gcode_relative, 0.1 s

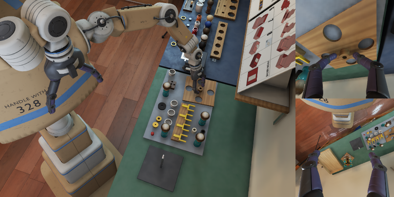R 270 52 604, 3 0 -100, 0 100 0, 126, tips 0 -74 146, 0 74 147. L 277 700 35, 37 9 -93, -23 97 0, 42, tips 0 29 146, 0 -29 146. Base. Camera 661 -63 1151, -39 38 -84, 66 75 2

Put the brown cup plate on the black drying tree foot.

T2 G91 G1 X0.0 Y0.0 Z0.0 A0.0 B0.0 C0.0 S32.8
